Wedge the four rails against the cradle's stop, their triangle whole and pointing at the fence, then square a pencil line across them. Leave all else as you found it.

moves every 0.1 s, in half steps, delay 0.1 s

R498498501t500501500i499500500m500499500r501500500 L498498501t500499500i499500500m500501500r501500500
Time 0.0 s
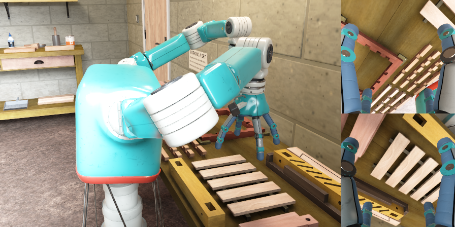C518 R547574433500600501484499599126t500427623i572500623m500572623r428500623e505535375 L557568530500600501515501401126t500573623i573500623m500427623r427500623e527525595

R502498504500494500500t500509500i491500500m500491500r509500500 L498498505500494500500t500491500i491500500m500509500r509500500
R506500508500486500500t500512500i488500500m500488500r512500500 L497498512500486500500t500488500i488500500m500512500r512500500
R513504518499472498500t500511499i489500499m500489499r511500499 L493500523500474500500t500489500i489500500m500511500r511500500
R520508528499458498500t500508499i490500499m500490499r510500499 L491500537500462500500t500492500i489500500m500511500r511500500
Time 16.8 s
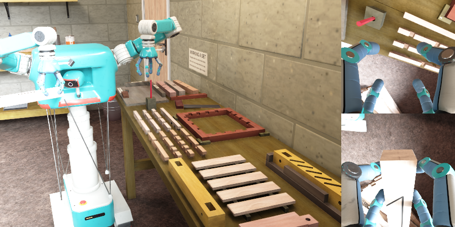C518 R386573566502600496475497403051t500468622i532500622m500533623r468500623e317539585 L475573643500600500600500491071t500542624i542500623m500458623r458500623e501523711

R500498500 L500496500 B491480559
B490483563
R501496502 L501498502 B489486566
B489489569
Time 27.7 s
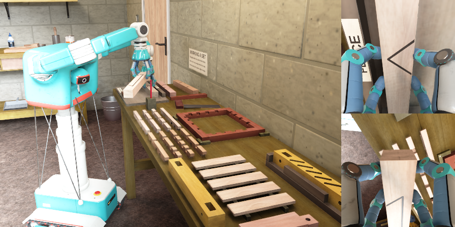C518 R467574636504600500560497420051t500468622i532500622m500533623r468500623e409539594 L463613745497600499453498412050t500531622i533500622m500467622r468500622e440543813

Ri461498479m501459474r540499473 L496500506t500501500i501500500m500499500r499500500
Ri461498479m501459474r540499473 L496500506500500500500t500502500i502500500m500498500r498500500
Ri461498479m501459474r540499473 L497500508t500502500i502500500m500497500r497500500
Ri461498479m501459474r540499473 L496498506503500492500t500503500i503500500m500496500r497500500
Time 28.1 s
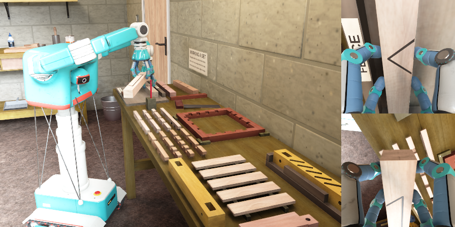C518 R467574636504600500560497420051t500468622i532500622m500533623r468500623e409539594 L463613745497600499453498412054t500534623i535500623m500466622r466500622e439543813

Ri461498479m501459474r540499473 L494496505506500484500t500505500i505500500m500494500r493500500
Ri461498479m501459474r540499473 L490494502509500472500t500505501i505500501m500493501r493500501e497482495
Ri461498479m501459474r540499473 L491492500512498459500m500496501r495500501
Ri461498479m501459474r540498473 L492488497515498456500t500502500i501500500r498500500
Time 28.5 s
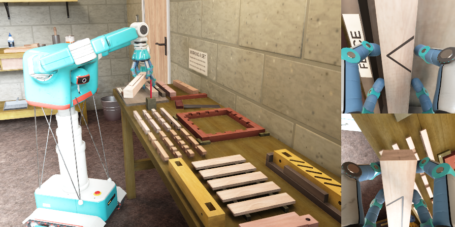C518 R467574636504600499560497420051t500468622i532500622m500533623r468500623e409539594 L462613746505600502453505412063t500538623i539500623m500461622r462500622e439541813

Ri461498479m501459474r540498473 L496490500512500459500m500501500
Ri461498479m501459474r540498473 L507494506507500472500m500501500r501500500
Ri461498479m501459474r540498473 L521496512
Ri461498479m501459474r540498473 L525496515
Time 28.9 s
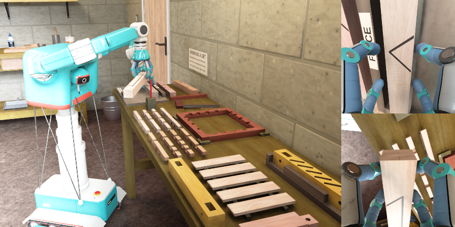C518 R467574636504600500560497420051t500468622i532500622m500533623r468500623e409539594 L463611747536592512458527413069t500541623i541500623m500459623r459500623e440540810

Ri461498479m501459474r540498473 L522496514
Ri461498479m501459474r540498473 L510496508
Ri461498479m501459474r540498473
Ri461498479m501459474r540498473 L494494501
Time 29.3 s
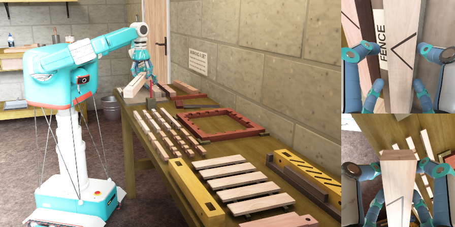C518 R467573636504600500560497420051t500468622i532500622m500533623r468500623e409539594 L467611749536592512458527413069t500542623i541500623m500459623r459500623e439540812

Ri461498479m501459474r540498473 L488492499t500498500
Ri461498479m501459474r540498473 L488494499
Ri461498479m501459474r540498473
Ri461498479m501459474r540498473 Lt500500501
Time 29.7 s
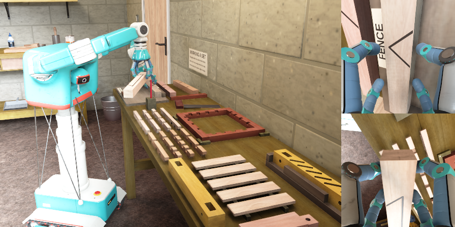C518 R467574636504600499560497420051t500468622i532500622m500533623r468500623e409539594 L466611749537592512459528413068t500541623i541500623m500459623r459500623e439540812

Ri461498479m501459474r540498473 Lt500501500
Ri461498479m501459474r540498473 L498494501t500504500i503500500m500497500r497500500
Ri461498479m501459474r540498473 L497482499498500505500t500503500
Ri461498479m501459474r540498473 L497470499496498511500
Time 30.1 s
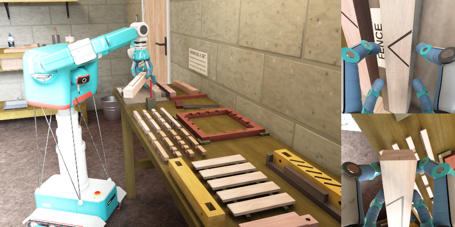C518 R467574636504600500560497420051t500468622i532500622m500533623r468500623e409539594 L466610749537592512458528413069t500542623i541500623m500459623r459500623e439540812

Ri461498479m501459474r540498473 L500460500490488516500
Ri461498479m501459474r540498473 L503456503484474518500
Ri461498479m501459474r540498473 L509470505482452513500
Ri461498479m501459474r540498473 L516488506482434504500e498496501
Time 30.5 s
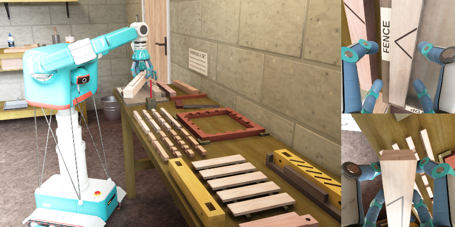C518 R467573636504600500560497420051t500468622i532500622m500533623r468500623e409539594 L466604748528596509462519409074t500544623i544500623m500456623r457500623e436537814

Ri461498479m501459474r540498473 L520498506481424502500e501498497
Ri461498479m501459474r540498473 L520498506480420500500
Ri461498479m501459474r540498473 L519498507482420499500
Ri461498479m501459474r540498473 L520498506483420501500
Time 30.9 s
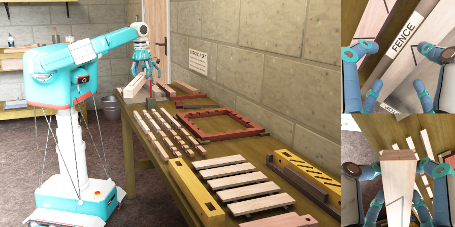C518 R467573636504600500560497420051t500468622i532500622m500533623r468500623e408539594 L470602750519598507518503402074t500544623i544500623m500456623r457500623e436537814

Ri461498479m501459474r540498473 L520498506484418503500
Ri461498479m501459474r540498473 L519498507486418502500
Ri461498479m501459474r540498473 L519498509487420501500e502496495
Ri461498479m501459474r540498473 L521498508487420501500
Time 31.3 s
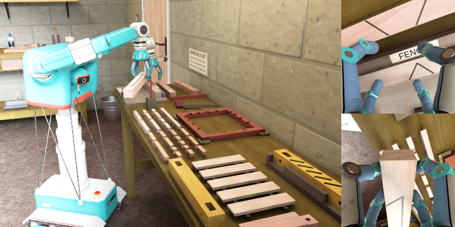C518 R467574636504600500560497420051t500468622i532500622m500533623r468500623e408539594 L475602751514599505572494431074t500544623i544500623m500456623r457500623e437538814

Ri461498479m501459474r540498473 L520498506487418501500
Ri461498479m501459474r540498473 L520498506488418503500
Ri461498479m501459474r540498473 L520498506491418504500
Ri461498479m501459474r540498473 L519498507491418504500
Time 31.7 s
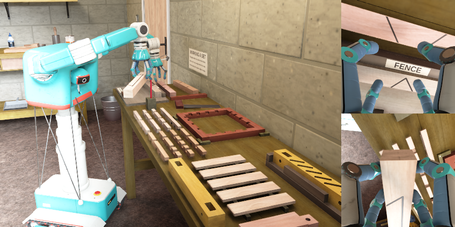C518 R467573636504600499560497420051t500468622i532500622m500533623r468500623e409539594 L480603752509599504599491485074t500544623i544500623m500456623r457500623e438538813

Ri461498479m501459474r540498473 L519498507493418503500e505496491
Ri461498479m501459474r540498473 L520498506493418503500
Ri461498479m501459473r540498473 L520496506493420503500
Ri461498479m501459473r540498473 L519498507495424504500
